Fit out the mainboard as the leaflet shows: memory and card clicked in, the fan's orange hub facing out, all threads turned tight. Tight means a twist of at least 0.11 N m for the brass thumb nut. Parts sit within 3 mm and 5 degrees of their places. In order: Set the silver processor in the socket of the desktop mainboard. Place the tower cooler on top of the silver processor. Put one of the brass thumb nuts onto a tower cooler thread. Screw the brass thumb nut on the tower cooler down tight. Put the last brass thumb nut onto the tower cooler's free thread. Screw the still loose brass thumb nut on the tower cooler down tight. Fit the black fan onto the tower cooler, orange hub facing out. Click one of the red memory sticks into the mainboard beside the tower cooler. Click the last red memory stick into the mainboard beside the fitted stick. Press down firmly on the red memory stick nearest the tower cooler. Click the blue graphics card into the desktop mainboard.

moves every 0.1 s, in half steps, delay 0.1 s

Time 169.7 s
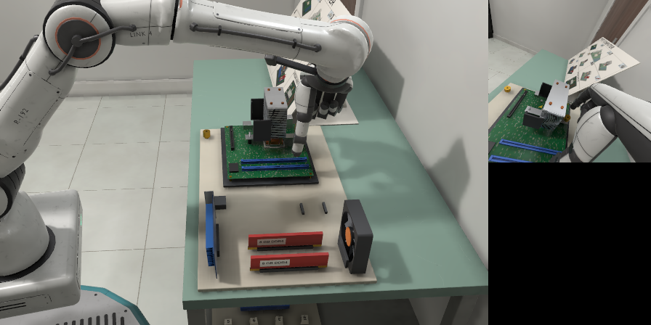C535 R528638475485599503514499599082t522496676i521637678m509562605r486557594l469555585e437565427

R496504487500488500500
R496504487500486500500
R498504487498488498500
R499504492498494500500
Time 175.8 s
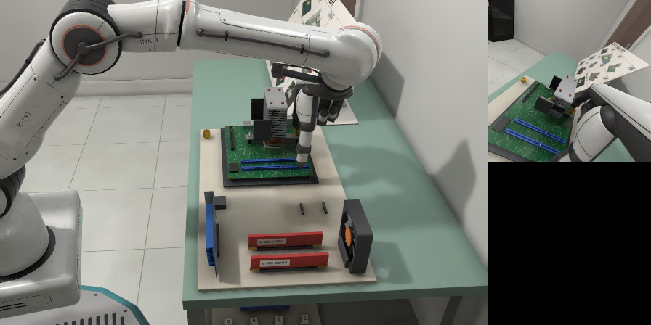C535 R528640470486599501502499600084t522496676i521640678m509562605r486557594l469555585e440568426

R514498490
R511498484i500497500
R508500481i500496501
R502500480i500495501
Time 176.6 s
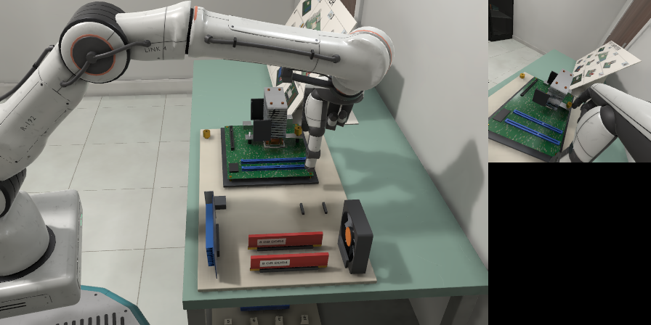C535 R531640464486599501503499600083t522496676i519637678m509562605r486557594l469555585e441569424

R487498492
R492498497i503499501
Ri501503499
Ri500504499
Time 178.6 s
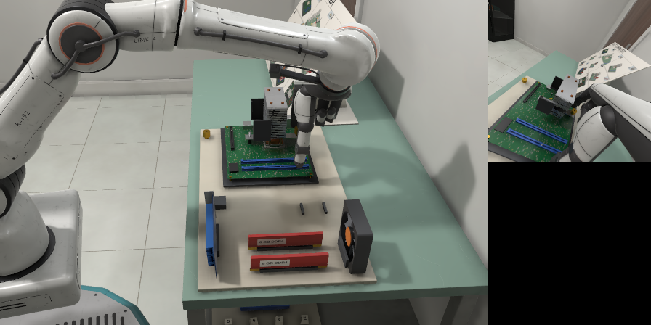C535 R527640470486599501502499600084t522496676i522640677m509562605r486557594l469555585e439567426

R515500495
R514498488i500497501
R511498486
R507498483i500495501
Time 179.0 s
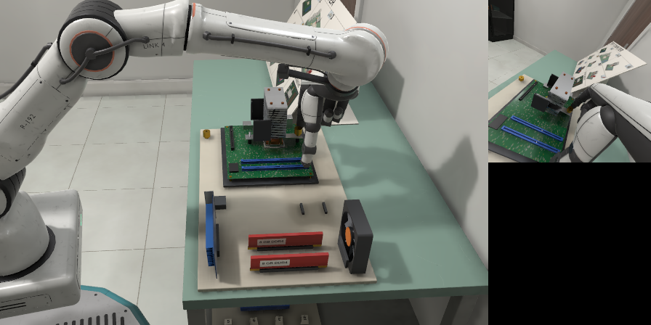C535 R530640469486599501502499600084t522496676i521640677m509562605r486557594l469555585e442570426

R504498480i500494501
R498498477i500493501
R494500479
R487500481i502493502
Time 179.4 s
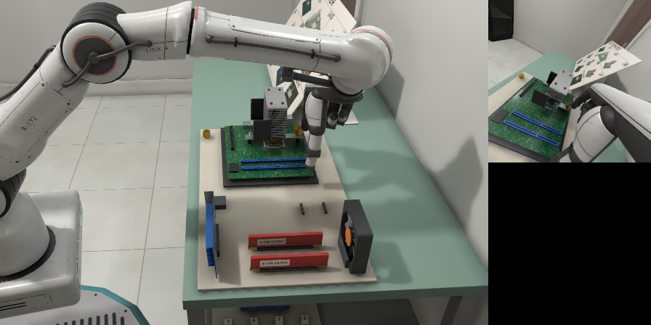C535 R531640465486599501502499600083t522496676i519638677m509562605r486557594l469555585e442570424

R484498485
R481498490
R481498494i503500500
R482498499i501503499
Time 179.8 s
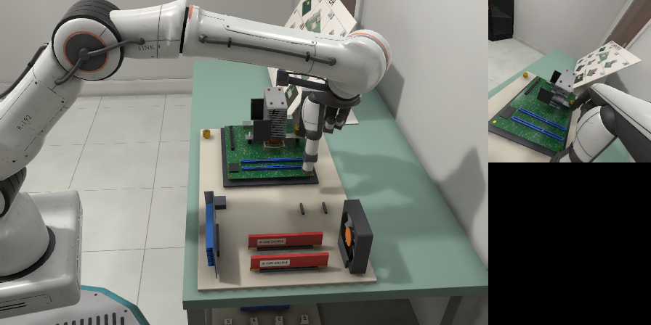C535 R528641462486599501502499600080t522496676i521632679m509562605r486557594l469555585e439567423

R483498503i500504499
R484498507
R485498514i500504499
R488498518i500506499
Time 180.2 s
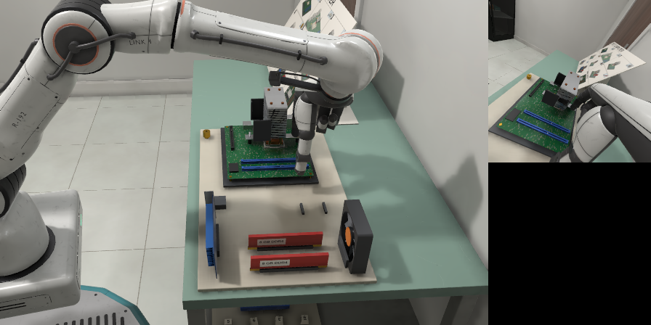C535 R526640463487599501502499600080t522496676i521632679m509562605r486557594l469555585e436565424

R492500521i500508499
R498500522i499510498
R502498521i499509498
R507498518i498508498
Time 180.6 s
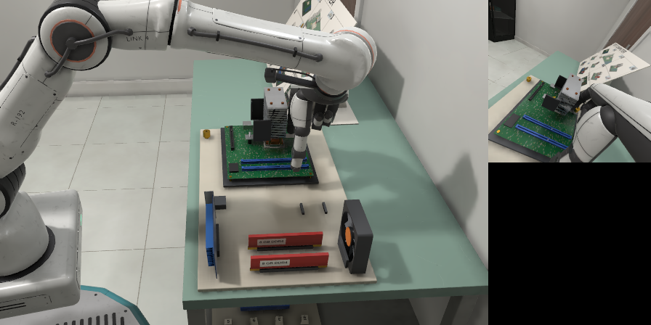C535 R524641467486599501501499600082t522496676i522636678m509562605r486557594l469555585e436565425

R512498512
R515498509i500498500
R513498505i501496501
R514498501i501496501
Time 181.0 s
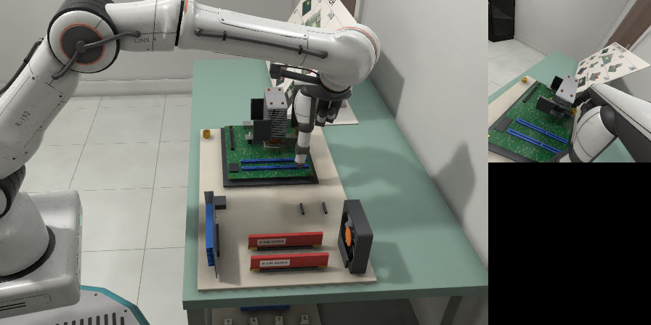C535 R527640470486599501502499600085t522496676i521641677m509562605r486557594l469555585e439567426

R513498494i500496501
R512498490
R511498486i499496501
R510500481
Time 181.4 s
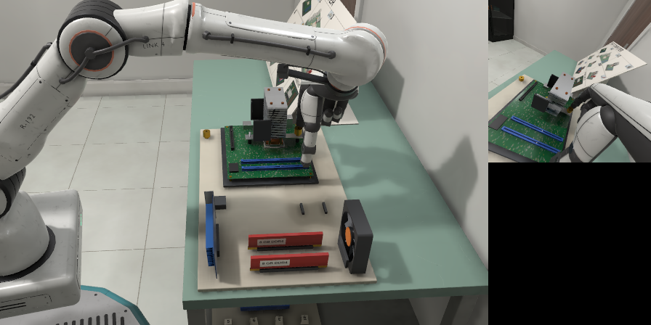C535 R530640469486599501501499600084t522496676i522640677m509562605r486557594l469555585e442570426

R504500478i500494501
R498498477
R494498479i501492502
R489498482i502492502
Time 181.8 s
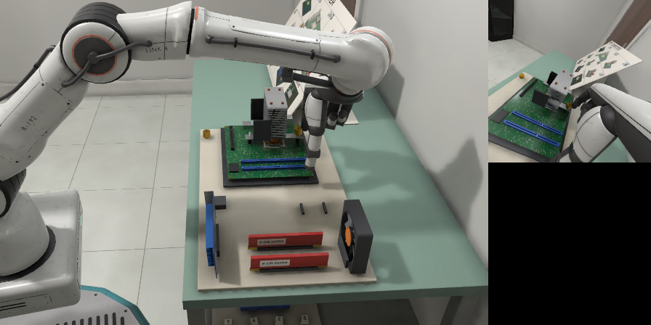C535 R531640465486599501502499600084t522496676i519639677m509562605r486557594l469555585e442569424

R484500485i503494502
R481500490
R481500494i503500500
R482498499i501503499
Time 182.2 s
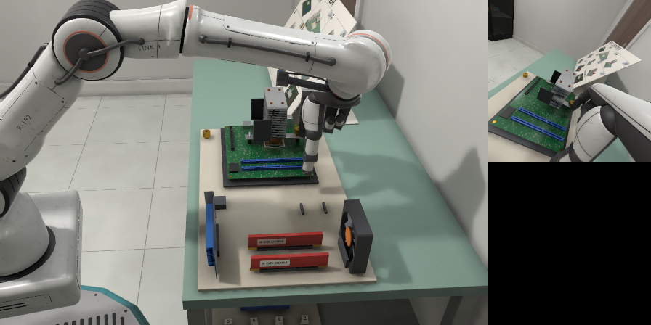C535 R529641463486599501502499600080t522496676i522632679m509562605r486557594l469555585e439567423

R482498501i499505499
R484498507
R485498514i499504499
R488498518i500505499
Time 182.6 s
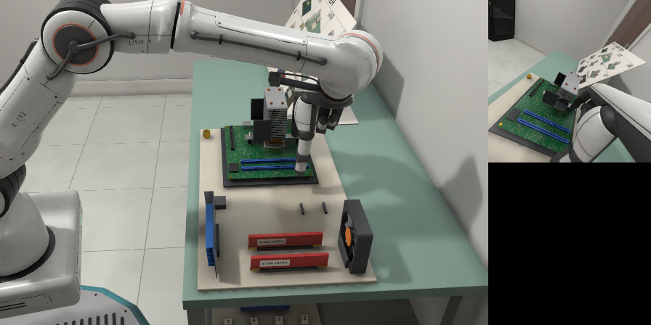C535 R526640463487599501502499600080t522496676i521632679m509562605r486557594l469555585e436565424

R492498521i500508498
R498498522i500509498
R503498519i499508498
R509498516i499508498
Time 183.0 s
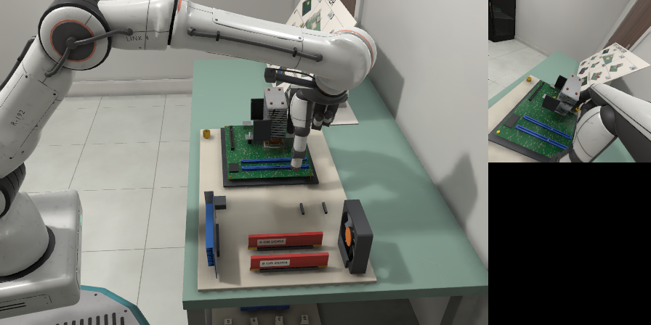C535 R524640467486599501501499600082t522496676i522636678m509562605r486557594l469555585e436565425

R512498514
Ri499501500
Ri500496501
Ri500495501
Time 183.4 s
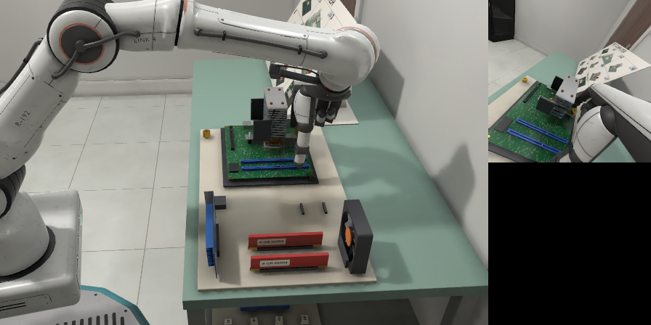C535 R526641469486599501501500600085t522496676i521642677m509562605r486557594l469555585e438566426

Ri500496501
R500498500
R506498503i500497501
R511498506
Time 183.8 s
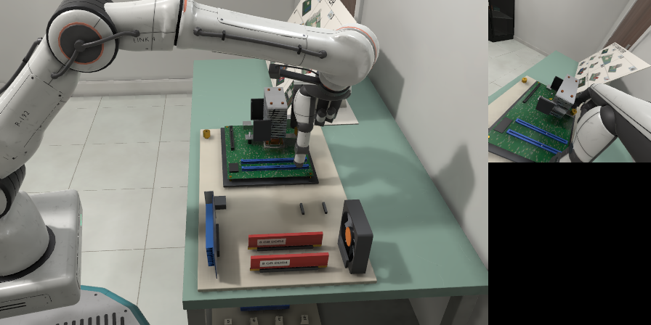C535 R526640470486599501502499600083t522496676i522638678m509562605r486557594l469555585e438566426

R510498510
R502496511
R499496508
hold
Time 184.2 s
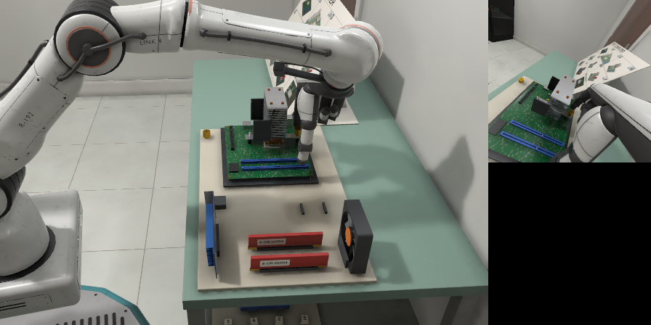C535 R528640472486599501502499600082t522496676i521636678m509562605r486557594l469555585e440568427

R498498500i500501500
hold
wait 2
R499500492
R501502486500502500500
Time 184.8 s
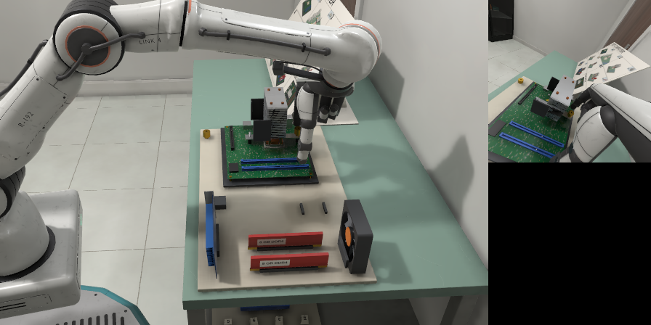C535 R528640472486599501502499600083t522496676i521637678m509562605r486557594l469555585e439567427

R505502487
R510500490
R512498488i500499500
R511498484i500498500
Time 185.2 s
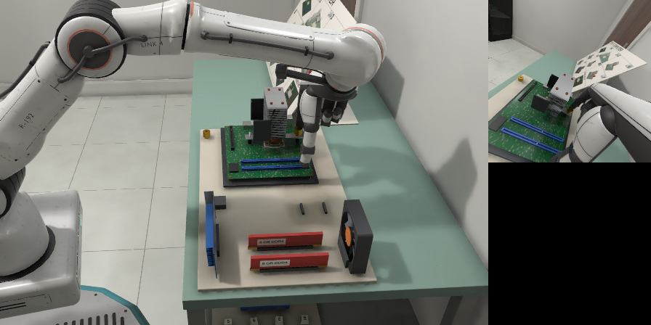C535 R530641469486599501503499600084t522496676i522640678m509562605r486557594l469555585e441569426

R508498481i500496500
R502500480i500495501
R498498479
R493498480i501493501
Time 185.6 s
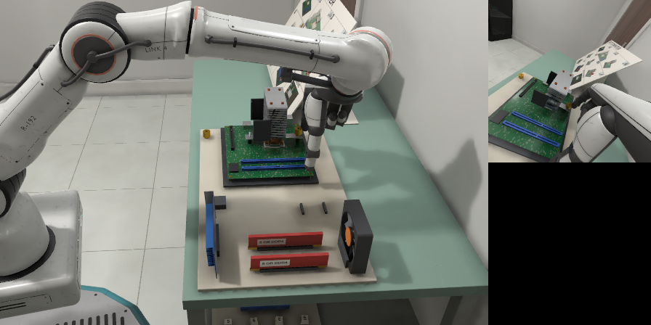C535 R531641466486599501503499600084t522496676i520640677m509562605r486557594l469555585e442570425

R489498482i502493501
R484498487i502496501
R481498490i502499501
R479500494
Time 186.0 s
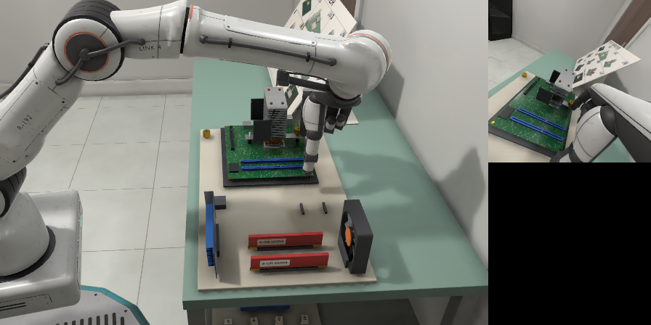C535 R529641462486599501503499600081t522496676i520633678m509562605r486557594l469555585e440567423

R480500500i502502500
R483498505i500503500
R484496507
R486498512i499504499
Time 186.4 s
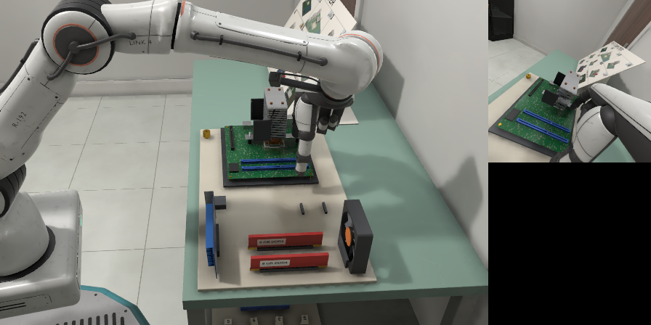C535 R526641463487599501503499600081t522496676i521633679m509562605r486557594l469555585e437565424

R488498518
R492498521i500507498
R498498522i500509498
R505498519i499508498
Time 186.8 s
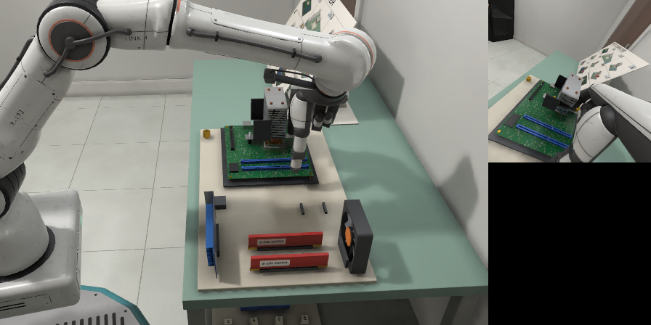C535 R524641466486599501502499600081t522496676i523634678m509562605r486557594l469555585e436564425

R509498516i498508498
R512498514
R514498511
R514498511i500498501
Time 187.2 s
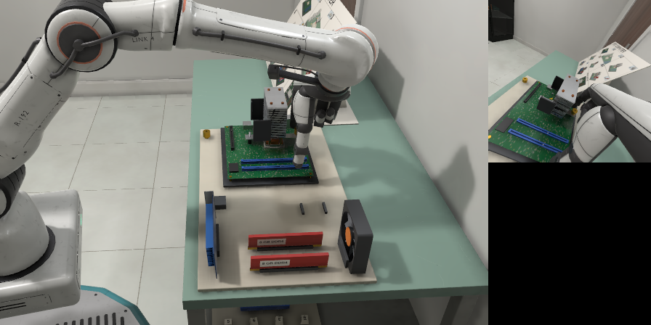C535 R527641470486599501502500600085t522496676i521642677m509562605r486557594l469555585e438566426

R508496512i501496501
R502496513i501496501
Ri500497501
R498496502
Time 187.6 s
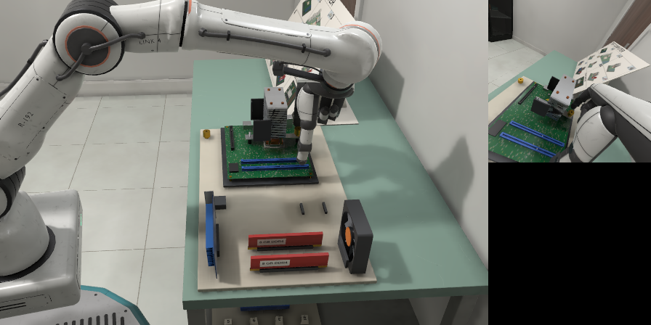C535 R528640472486599501502500600083t522496676i521638678m509562605r486557594l469555585e439567427

hold
hold
hold
R499500492
R501502486
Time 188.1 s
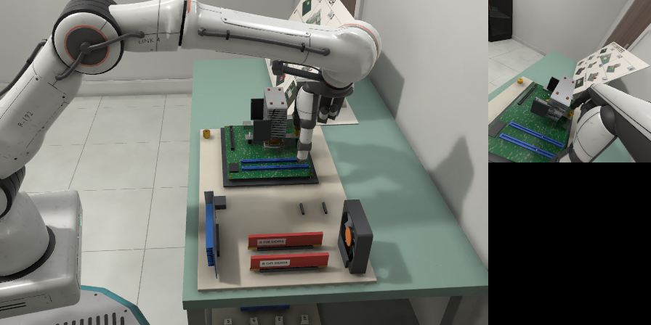C535 R528640472486599501502499600083t522496676i521637678m509562605r486557594l469555585e439567427

R506502487
R512500488
R513498486498498500500
R509498485
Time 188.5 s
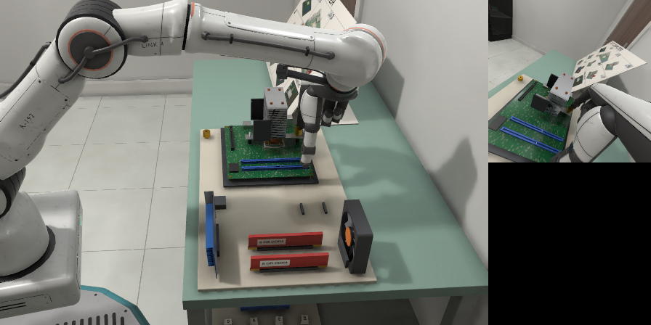C535 R530641469486599501502500600084t522496676i521640678m509562605r486557594l469555585e441569426

R507498483i500496500
R504498480
R498498479i501494501
R494498479i502494501
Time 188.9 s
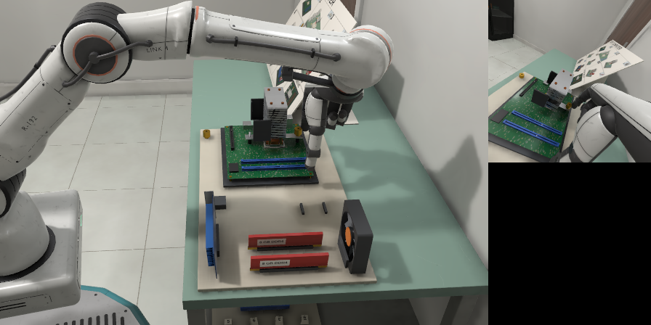C535 R532641466486599500502500600084t522496676i520640677m509562605r486557594l469555585e442570425

R489498482i503493502
R484498487
R481498492
R479498494
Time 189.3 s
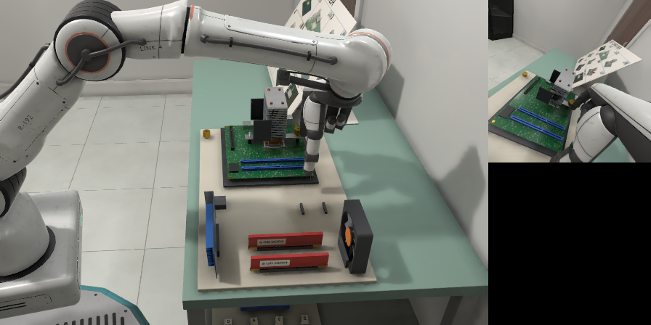C535 R529641462487599500503500600081t522496676i522633679m509562605r486557594l469555585e440568424

R480498496i500502500
R480498498500500500500i499503499
R485496495i499503499
R490492490
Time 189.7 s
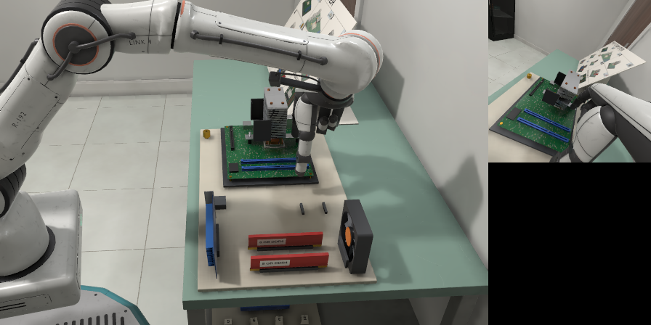C535 R526640462487599500502500600082t522496676i522636678m509562605r486557594l469555585e436565423

R494488491
R496484497t500504500i500496500
R498478500t500509500i500490500
R500478502t500513500i500487500
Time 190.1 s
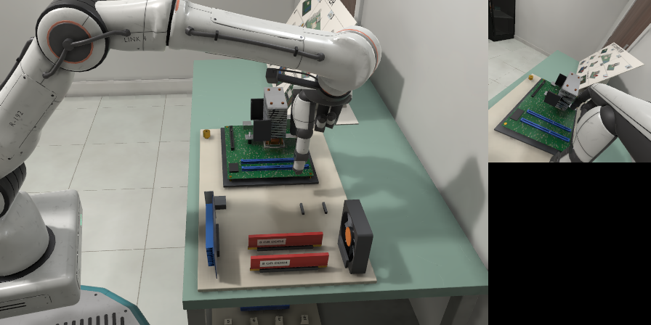C535 R525637461487599500502500600075t522500677i522631678m509562605r486557594l469555585e436564423

R500486512t500512500i500487500
R502496525500500502500t500512500i500487500
R505502529t500511500i500487500
R505500529502500502500t500510500i500488500
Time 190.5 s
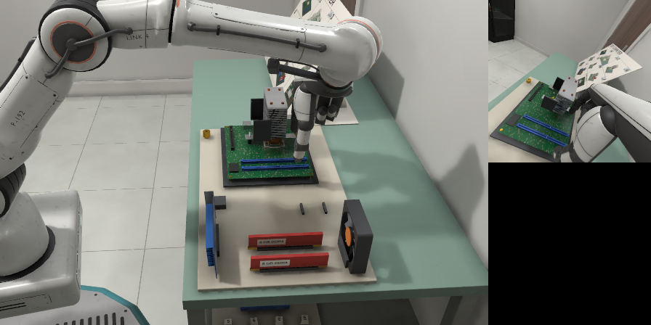C535 R526636465486599500502500600051t522516677i522614678m509562605r486557594l469555585e437565425

R503500529502500502500t500510500i500488500
R503500529t500510500i500489500
R504500531500500500500t500510500i500491500
R504500531500500502500t500510500i500496500
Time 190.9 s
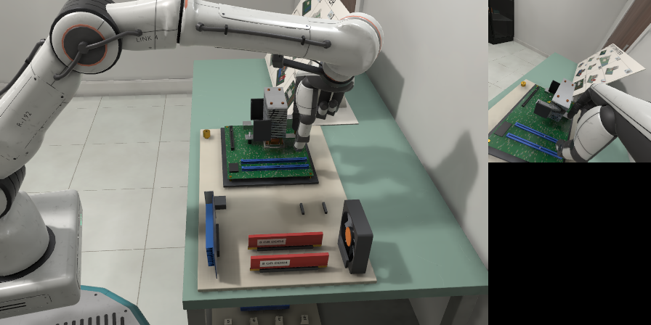C535 R527636472484599500502500600031t522529677i522600678m509562605r486557594l469555585e439567427

R503500529t499500500
R503498529502502502500t500505499i500492499m500500498r500500498l501500498
R503498529t500503500i500498500m500500501r499500500l501500500
R503500527t500505499i500497499m500500501
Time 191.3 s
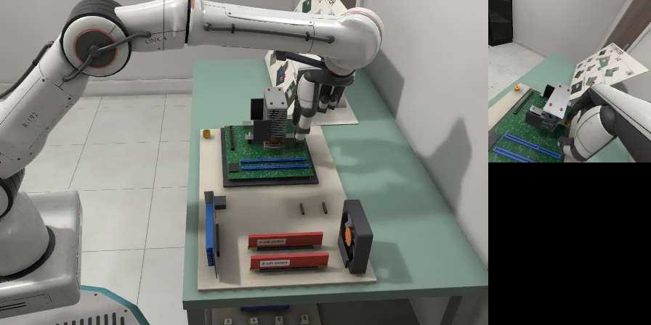C535 R528637478482598500503500600022t522535676i522594678m509562604r486557593l470555584e442570430

R503500529500500500500t501511498i501491498m500500497r500500497l500501497
R503500527t500499500i500501500m500500501r500500501l500500501
R503504517502496500500t500504500i500496500m500500499r500500499l500500499
R501502504502492500500t499495501i499506501m500500502r500500502l500500502
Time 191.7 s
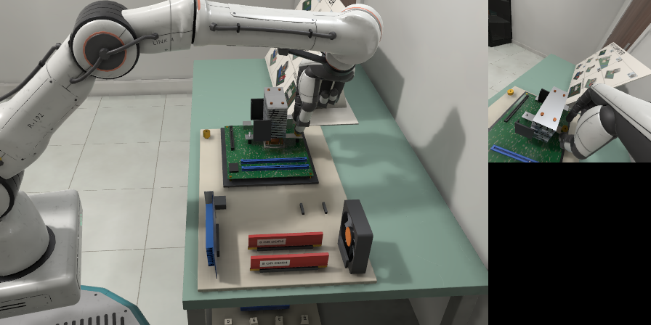C535 R529637484482598500501500600017t522539676i522593677m509562604r486557593l470556584e444572432

R498502500i499504501
Rl501500501
hold
hold
hold
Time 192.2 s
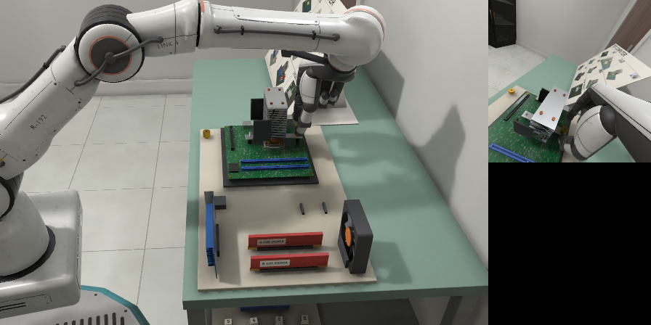C535 R528638484481598500499500600022t521536676i522596678m509562605r486557594l470556584e445573432

R498506498500492500500t500504501i500495500
R498512500500486500500
R498516500500484500500t500505500i500495500
R498514500502482500500i500496499
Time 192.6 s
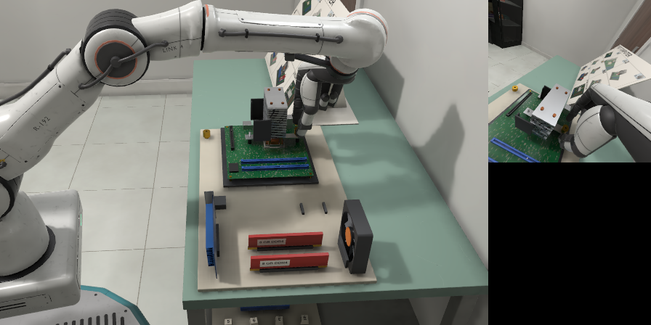C535 R528640484482598499491500600015t521540677i522592678m509562605r486557594l470556584e447576433

R498508500500476500500t501512497i501488497m500500498r500500498l500500498
R498502502500472502500t500504500i500495500m500500501r500500501l500499500
R498498502500482502500t500502501r500500501l500500501
Rt500501500i500501500m500500501r500500501l500500501
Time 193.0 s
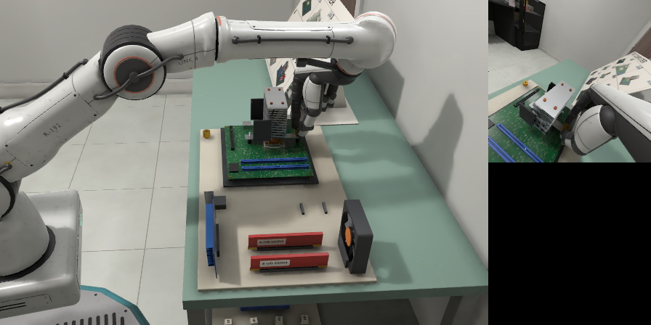C535 R529641484482598496475499597007t522546676i522585678m509561605r486557594l470555584e453584435

Rt501515496i502486496m500500496r500501496l501501497
Rt502525491i504476491r500500496
Rt502526491i504475491m500500495r500500496l501501496
R498498498500504500500t503526491i504477491m500500495r500500496l501501496
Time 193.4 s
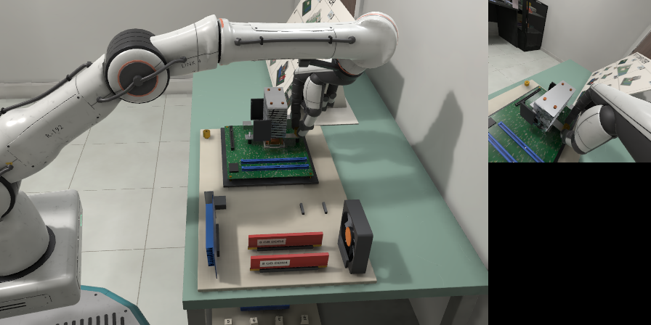C535 R528641484481598496475499597001t521549675i523581677m509562601r486557590l470556581e453584435

R498498498500520500500r500500496
R499498496500538498500m500500496r500501496l500501497
R499498496500552498500t505525491m500500496r500501496l500501497
R499498496500562498500
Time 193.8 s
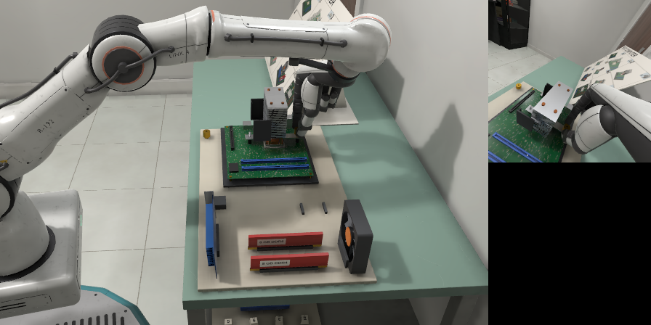C535 R528641484480598500500500600001t519550675i523581677m510562596r486558585l470558576e445574432

R499498496500564498500m500500496r500501496l500501497
R497496495501562496500
R497496495501554496500t507525491m500501496r499501497l500501497
R496498497501546496500
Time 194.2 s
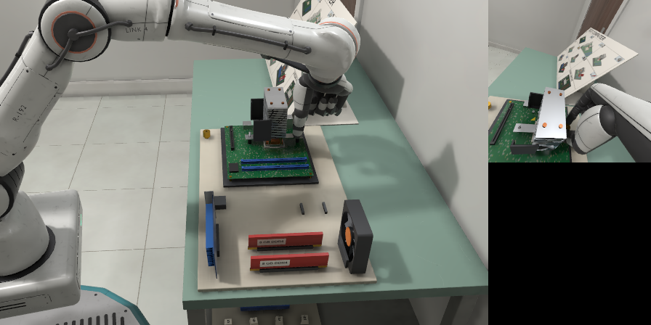C535 R528641484482598509543500590001t519550675i523581677m510562591r486559581l469559573e431561429

R498498498500526498500m499502498r499502499
R498496500500508498500
hold
R498498500
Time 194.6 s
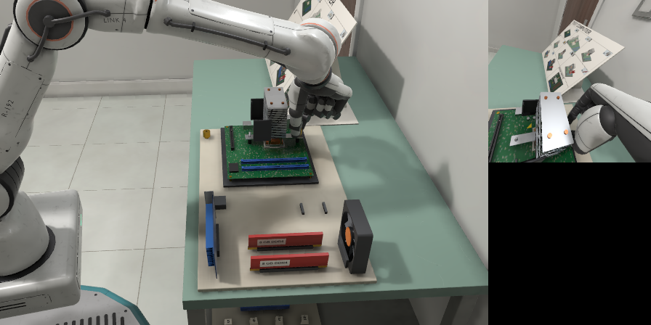C535 R528641484484598511553499585002t520550675i523581677m509564589r485560580l469559572e426558429

Rt506519494i503483494r500501499
Rt502507498i501494498r500500499
Rt500499500i500501500r500499500
Rt500499500
Rt500499500i499502500
Rt500498500i499502500r500501500
Ri499502500
Rt501498500i500502500
Ri499503500m500500503r500498503l500500503
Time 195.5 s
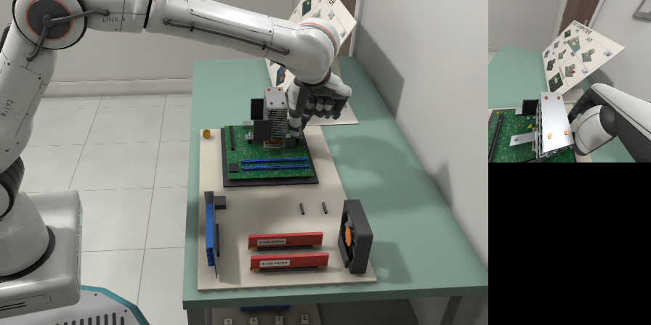C535 R528641484484598511553499585008t519545676i522585677m509564589r486560580l469559572e426558429

Rt502498500i500503500m500498509r500497509l500498504
Rt501499501i499503501m500499506r500500507l501497508
Rt501499501m500499509r500499504l501498504
Rm500499507r500500503l500500502
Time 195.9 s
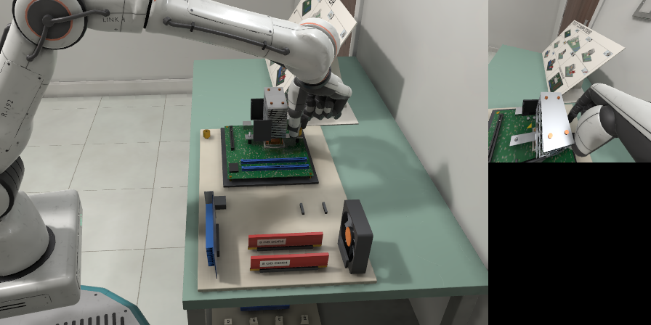C535 R528641484484598511553499585011t521544677i522589678m509563598r486558588l469556579e426558429

R498498500500496500500m500499507r500500503l500500502
R498498500500488500500i500500499m500500503r500500503
R500498500500468500500i501500500m499500502r500500503l501500502
R500498500500448500500l501500502
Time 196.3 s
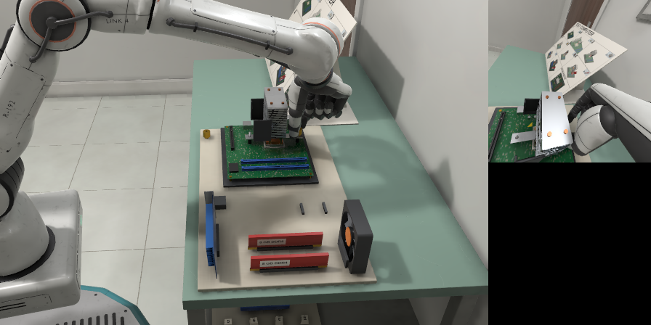C535 R528641484483598509543499590011t521543677i522589678m509562604r486558591l469556581e430560429

R502500502500436500500m499500501r500499502l501500502
R500500502500434500500l500500502
R497500504500438502500l500499502
R498498502499444504500t500504500i500497500
